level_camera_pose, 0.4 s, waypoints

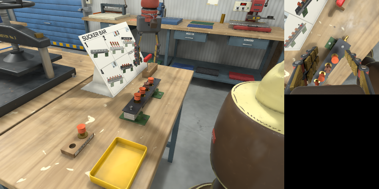R 27 275 751, -2 100 2, 98 1 22, 70. Camera 445, 1 53 85, 100 -2 0
R507569438498600502598501522070

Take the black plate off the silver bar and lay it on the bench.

R505572413499600501595501470070
